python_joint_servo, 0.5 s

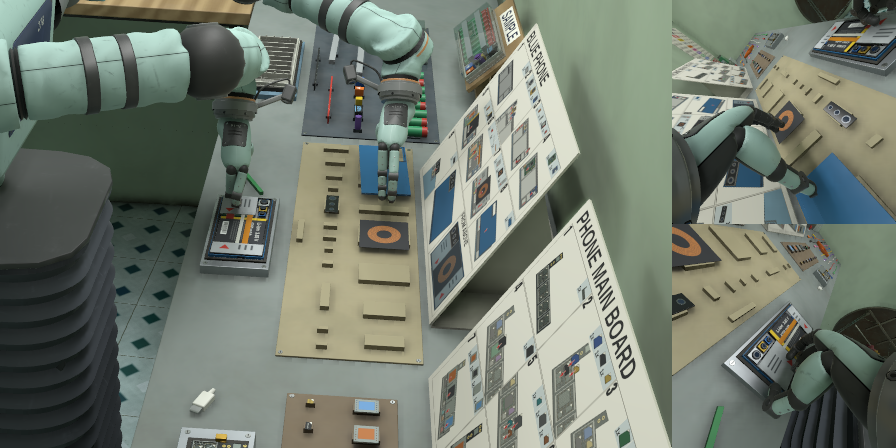R joints 107 3 -96 79 -121 122 -38, 377 75 29, 0 9 -100, 0 -100 -9, 26, tips 13 13 91, 13 66 91, 5 37 63. L joints 83 45 -76 63 144 -72 -47, 591 117 52, 0 -1 -100, 0 100 -1, 81, tips 13 9 103, 18 -87 105, 4 -89 105. Torso joints 230. Base. Camera 530 -1356 853, -1 86 -52, 100 4 5
right.servo_j([1.863, 0.055, -1.668, 1.371, -2.115, 2.136, -0.663])
right.gripper.move(0.026)
right.move_thumb(0.013, 0.013, 0.091)
right.move_index(0.013, 0.066, 0.091)
right.move_middle(0.005, 0.037, 0.063)
left.servo_j([1.454, 0.780, -1.325, 1.095, 2.511, -1.262, -0.821])
left.gripper.move(0.081)
left.move_thumb(0.013, 0.009, 0.103)
left.move_index(0.018, -0.087, 0.105)
left.move_middle(0.004, -0.089, 0.105)
torso.move(0.230)
base.move(0.000, 0.000, 0.000)

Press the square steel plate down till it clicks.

right.servo_j([1.845, 0.033, -1.650, 1.339, -2.117, 2.106, -0.650])
right.move_thumb(0.013, 0.013, 0.090)
right.move_middle(0.006, 0.037, 0.062)
left.servo_j([1.454, 0.779, -1.325, 1.094, 2.512, -1.263, -0.821])
left.move_thumb(0.013, 0.010, 0.104)
left.move_index(0.017, -0.089, 0.105)
left.move_middle(0.004, -0.089, 0.106)
